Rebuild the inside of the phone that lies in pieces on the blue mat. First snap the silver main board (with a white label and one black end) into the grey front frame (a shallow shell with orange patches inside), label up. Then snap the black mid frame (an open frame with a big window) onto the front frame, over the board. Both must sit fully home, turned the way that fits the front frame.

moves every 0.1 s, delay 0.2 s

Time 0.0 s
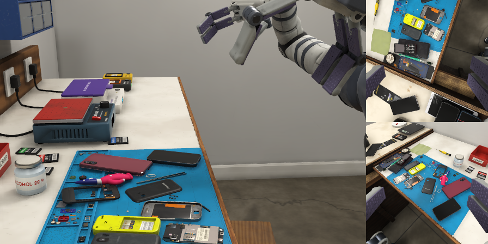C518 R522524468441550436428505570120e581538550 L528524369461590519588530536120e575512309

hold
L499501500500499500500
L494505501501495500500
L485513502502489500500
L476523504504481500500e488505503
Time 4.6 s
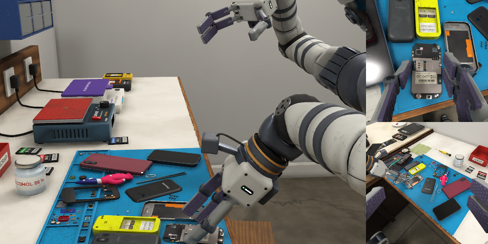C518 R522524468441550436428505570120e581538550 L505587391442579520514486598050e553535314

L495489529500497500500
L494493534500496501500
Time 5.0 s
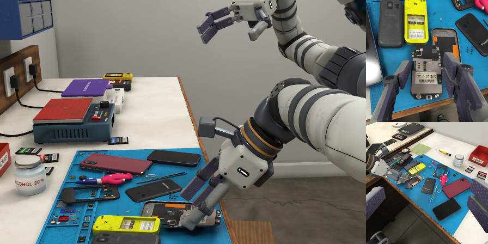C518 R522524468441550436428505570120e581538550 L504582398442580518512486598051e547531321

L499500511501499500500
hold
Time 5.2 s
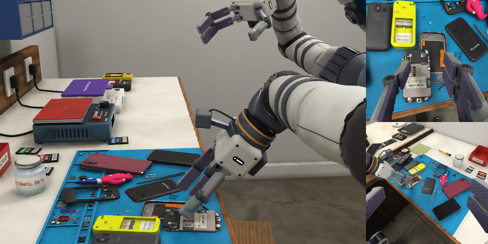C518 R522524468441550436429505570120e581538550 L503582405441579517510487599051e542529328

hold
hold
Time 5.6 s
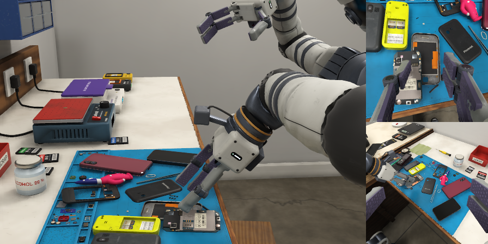C518 R522524468441550436428505570120e581538550 L503582407441579517509486599051e540529331

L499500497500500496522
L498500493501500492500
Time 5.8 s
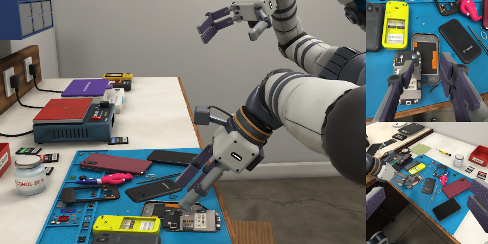C518 R522524468441550436428505570120e581538550 L503582407441579517509486599037e540529331

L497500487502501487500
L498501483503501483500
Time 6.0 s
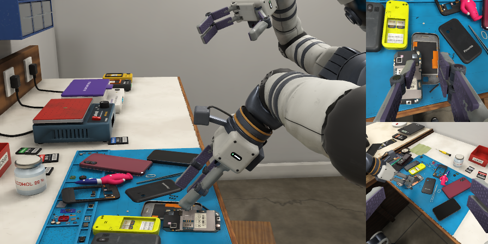C518 R522524468441550436428505570120e581538550 L503582407443580517509486599037e540529330

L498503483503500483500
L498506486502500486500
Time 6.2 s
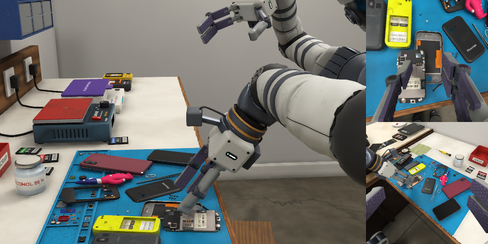C518 R522524468441550436428505570120e581538550 L502582406447583517508485598046e542529328

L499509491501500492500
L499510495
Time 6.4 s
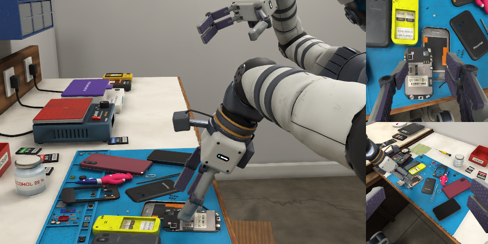C518 R522524468441550436428505570120e581538550 L502582401460590520506481598059e544530325

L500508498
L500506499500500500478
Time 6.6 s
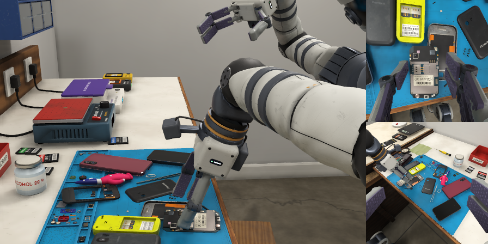C518 R522524468441550436428505570120e581538550 L501584399467592521505480598059e544531324

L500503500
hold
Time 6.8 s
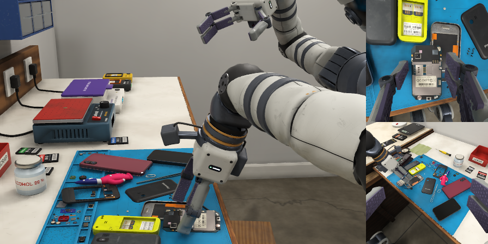C518 R522524468441550436428505570120e581538550 L501586399467592521505480598059e544532324

hold
hold
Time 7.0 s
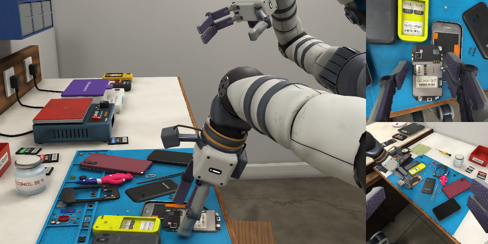C518 R522524468441550436428505570120e581538550 L501586399467592521505480598059e544532324

hold
hold
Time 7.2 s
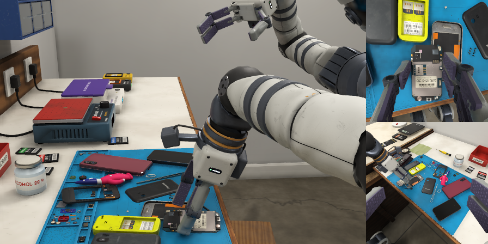C518 R522524468441550436428505570120e581538550 L501586399467592521505480598050e544532324

hold
L500497501e499502501
L500494503
L499490507497500500500
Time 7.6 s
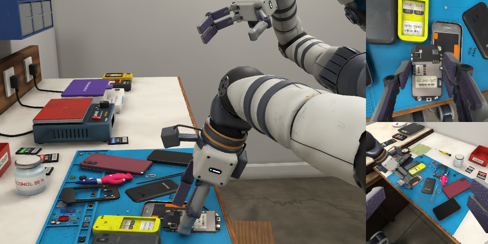C518 R522524468441550436428505570120e581538550 L501586399467592521505480598050e544532324

L498488512495501500500
L496491517491502500500
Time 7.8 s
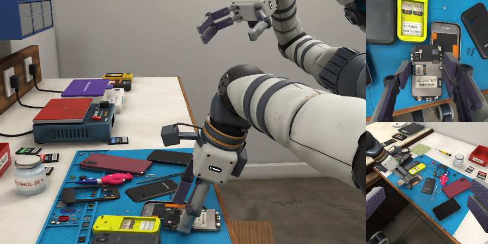C518 R522524468441550436428505570120e581538550 L501585399467592521505480598050e544533324

L495496520488502501500
L496500518489502501500
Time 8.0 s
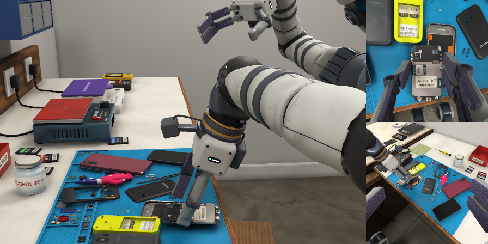C518 R522524468441550436428505570120e581538550 L501583401467593518505483598050e542530327

L498501513492502502500
L499501506
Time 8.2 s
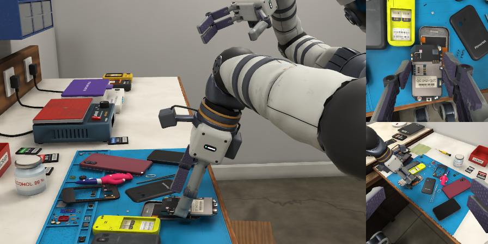C518 R522524468441550436428505570120e581538550 L500582405467594511507491599050e539527334

hold
hold
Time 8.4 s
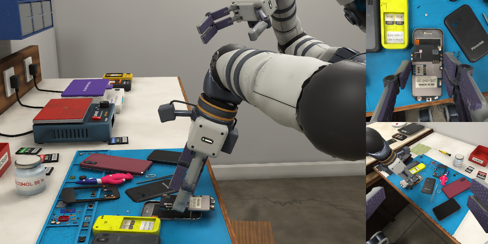C518 R522524468441550436428505570120e581538550 L500582408467594506508497600050e536526339

hold
L497500500
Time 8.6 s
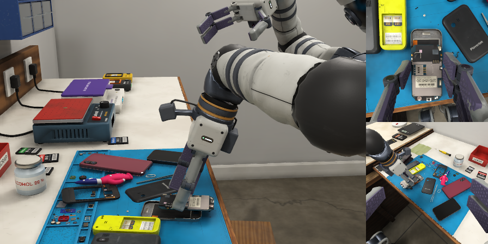C518 R522524468441550436428505570120e581538550 L499582409466594505509498600050e536526340

L493501500500500499500
L488503500
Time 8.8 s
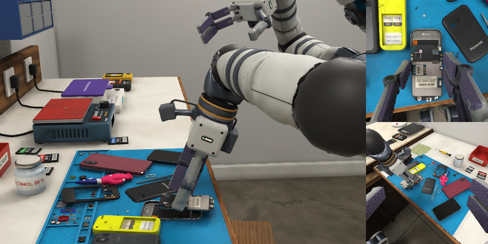C518 R522524468441550436428505570120e581538550 L499582409466594505509498600050e536526340

L486504501
L488505501
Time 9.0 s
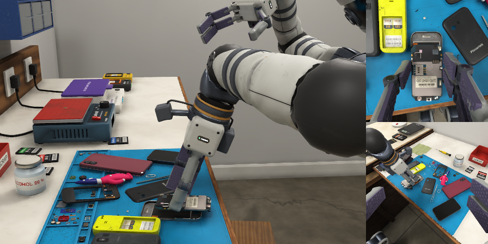C518 R522524468441550436428505570120e581538550 L498583409467594505509498600050e536526341

L492505501
L496505500
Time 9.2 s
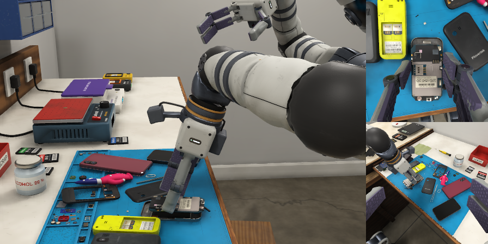C518 R522524468441550436428505570120e581538550 L495583409467594505509498600050e535527342

L498503500
hold
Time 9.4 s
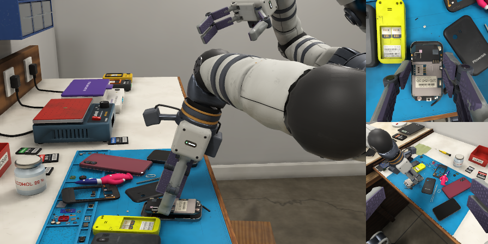C518 R522524468441550436428505570120e581538550 L493585409467594505509498600050e535527342

hold
hold
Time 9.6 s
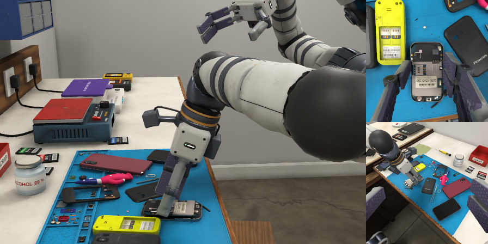C518 R522524468441550436428505570120e581538550 L493585409467594505509498600050e535528342

hold
L500501500
hold
L500501501500500499514
L500500501500500499509
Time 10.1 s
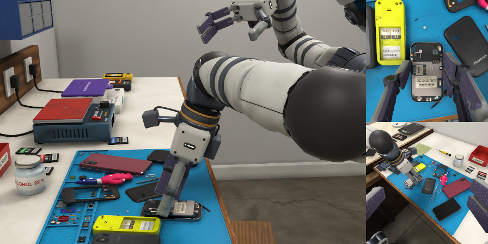C518 R522524468441550436428505570120e581538550 L493585409467594505509498600050e535528342

L500500500500500500500
hold
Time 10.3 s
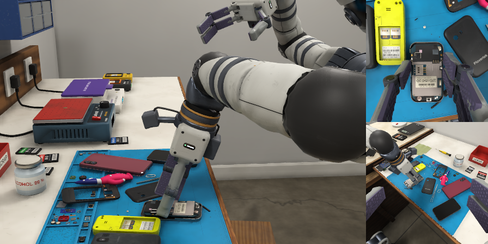C518 R522524468441550436428505570120e581538550 L493586409467594505509498600050e535528342

L500500500500500500493
L500498500
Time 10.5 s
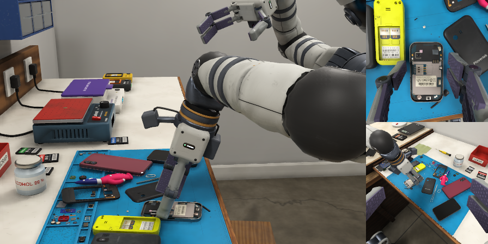C518 R522524468441550436428505570120e581538550 L493586409467594505509498600063e535528343

L500496500500500500479
L498495499
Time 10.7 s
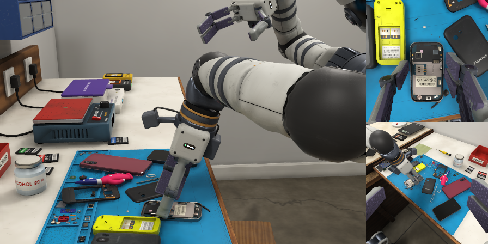C518 R522524468441550436428505570120e581538550 L493586409467594505509498600058e535528343

L497496499500500500465
L496498499
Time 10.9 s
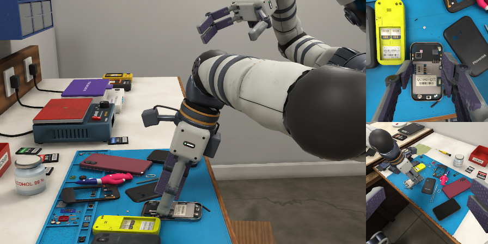C518 R522524468441550436428505570120e581538550 L493585409467594505509498600037e535528343

L496500500500500501481
L497502500
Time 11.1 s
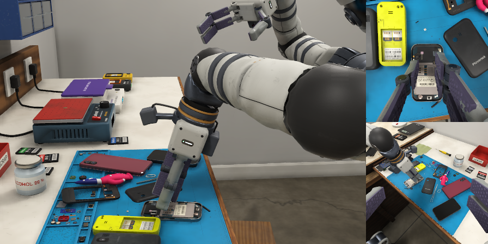C518 R522524468441550436428505570120e581538550 L492584409467594505509498600015e535527343

L498504500
L499505500
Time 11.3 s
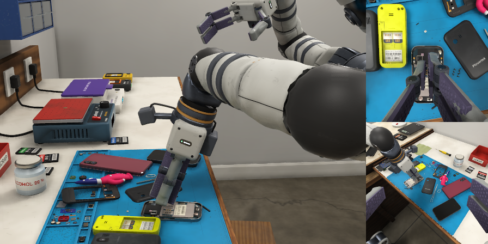C518 R522524468441550436428505570120e581538550 L491584409467594505509498600003e535527343

L499506500
L500506500
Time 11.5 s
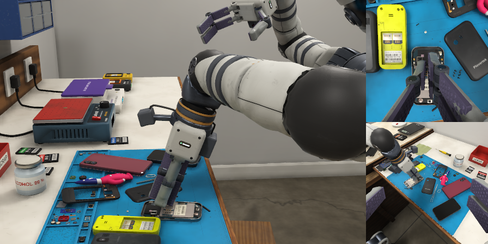C518 R522524468441550436428505570120e581538550 L491585409466594505509498600003e535528343

L500506500
L501507500
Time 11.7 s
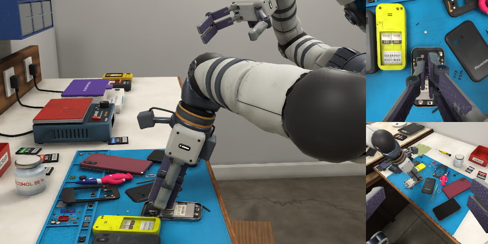C518 R522524468441550436428505570120e581538550 L491586409466594505509498600003e534528343

L501508499
hold
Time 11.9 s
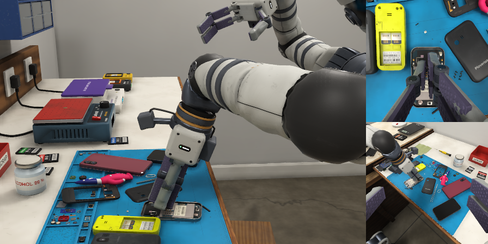C518 R522524468441550436428505570120e581538550 L491586409466594505509498600003e534528343

hold
hold
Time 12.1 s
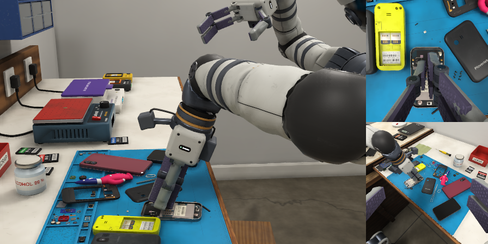C518 R522524468441550436428505570120e581538550 L491586409466594506509497600002e534528343

hold
R493503496501501499500 L500505499
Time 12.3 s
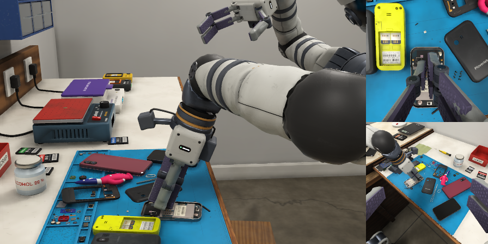C518 R522524468441550436428505570120e581538550 L491586409466594506509497600002e534529342

R485508490502503498500 L500502499499500499505
R473515483505505496500 L500495499
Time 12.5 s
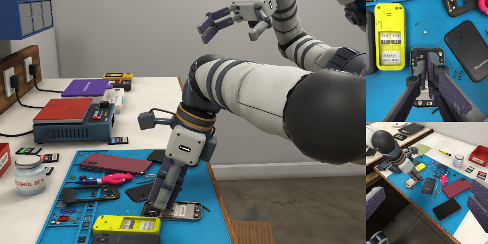C518 R522524468441550436429505570120e581538550 L491586409466594506509497600003e534529342

R465520477506507495500 L501487498500500500516
R458524472507509494500 L500478496
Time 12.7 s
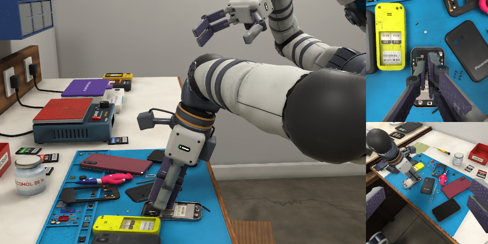C518 R518526465441552438430505571120e578537549 L491586409467594505509498600003e534528343

R456525471508510495500 L500472492500500500537
R455526470508510495500 L501468486500500501500
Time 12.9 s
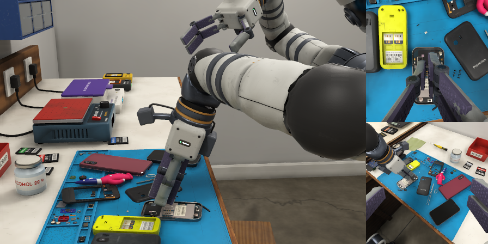C518 R511530461441558444434505575120e571533547 L491583408466594505509497600005e535527343

R454526470508510494500 L502465481501502502518
R454526470508510494500 L504465475502504504500e516493474
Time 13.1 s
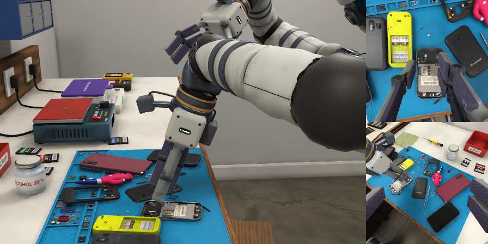C518 R502535455440563451439503579120e561528542 L491577406466594505509497600040e536525341

R454526470508510495500 L504468472503505505513
R456527471507510495500e461494453 L505470470504506506500
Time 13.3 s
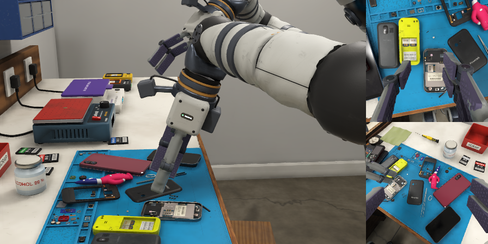C518 R492541449441569459444502583120e551524535 L492570402465593507510497599053e539522338

R457530472507510495500 L505471469505507506512
R459532473507509496500 L505470469505507507500
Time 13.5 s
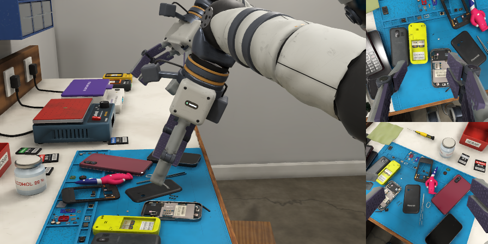C518 R483546443441574467450499586120e543521526 L492563397461591511514495599064e542521332

R459534473506508497500 L505470468505507507512
R461535475506508497500 L506470468505507507500
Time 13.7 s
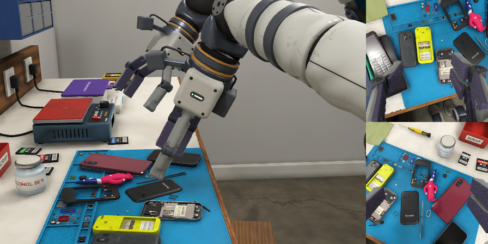C518 R474552438443578474455497589120e535521516 L494557390458589516520492598075e547521325

R463536476505507497500 L505470469504507507511
R464536476505507497500 L505472470504507507500
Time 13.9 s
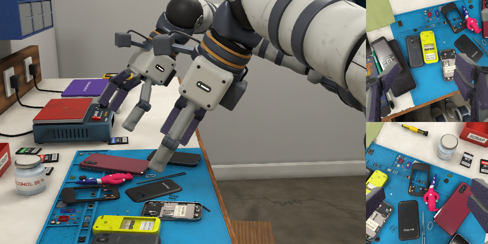C518 R466559433444581480460495591120e530521506 L495551384454586521525489596086e553522318

R467533478505506498500 L505474472504506506505
R474526483504505498500 L504479478504505505500
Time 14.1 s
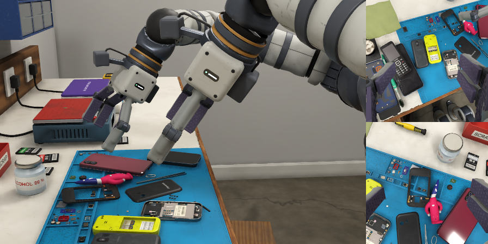C518 R459566428446583486464492593120e525523496 L496545378451583526530488595096e559523313

R483517489502503499500 L502486485502503504500
R491508495501502501500 L501494493
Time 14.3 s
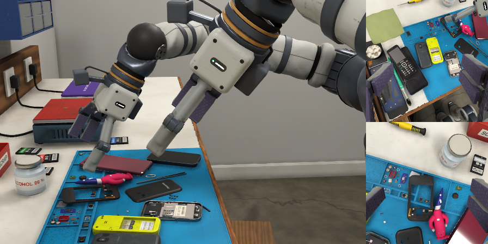C518 R453573424448585491467490594120e522527486 L497540372448580531535486593100e564524309

hold
hold
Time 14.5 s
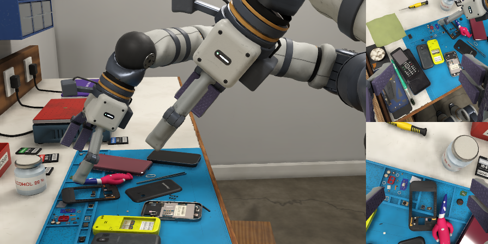C518 R450576422449586493469489594120e522529479 L497538370447578533537486592100e567525307

hold
hold
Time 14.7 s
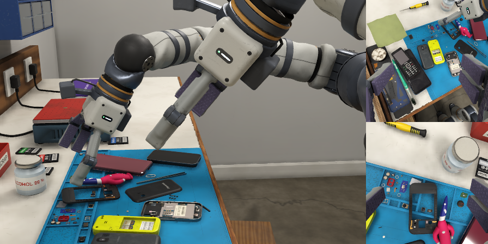C518 R450576422448585494470489595120e521529478 L497538369447578533537486592100e567525307

hold
R500502500500500500460
R500504500500500500460
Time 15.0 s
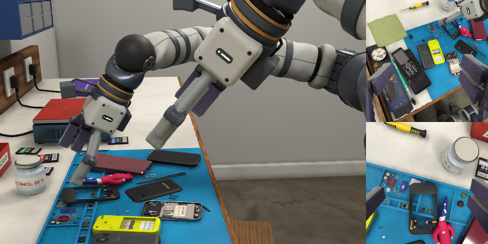C518 R450576422448585494470488595120e521529478 L497538370447578533537486592100e567525307

R500507499499500500460
R500509499
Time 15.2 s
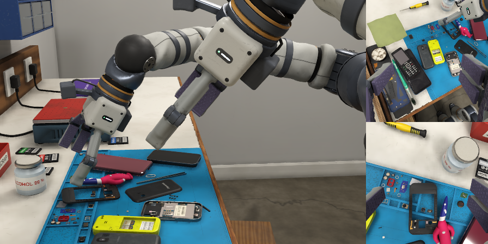C518 R450576422448585494470488595120e521529478 L497538370447578533537486592100e567525307

R501511499499500501460
R501511500499500501478
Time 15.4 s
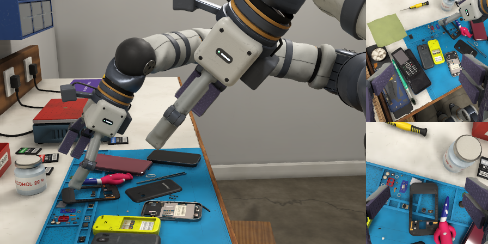C518 R450578421448585493470489595098e521530478 L497538370447578533537486592100e567525307

R501511499
R501511499
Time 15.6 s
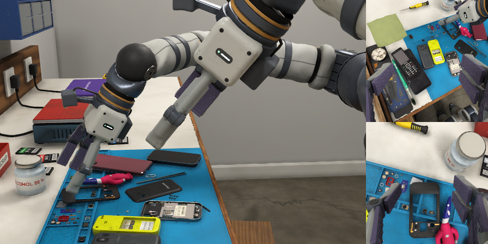C518 R450580421447585493470489595080e521531479 L497538370447578533537486592100e567525307

R501511499
R500509500
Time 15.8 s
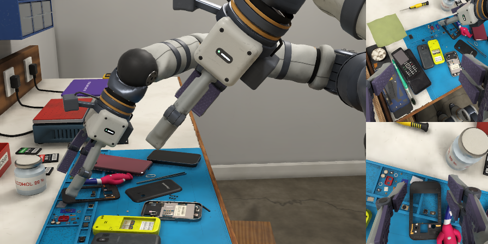C518 R450582421447585492470490595063e521532480 L497538370447578533537486592100e567525307

R500507500
R500505500
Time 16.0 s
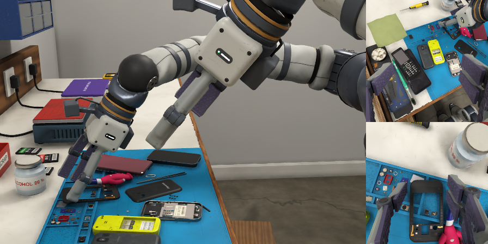C518 R450584421447585492470490595063e521533480 L497538370447578533537486592100e567525307

hold
hold
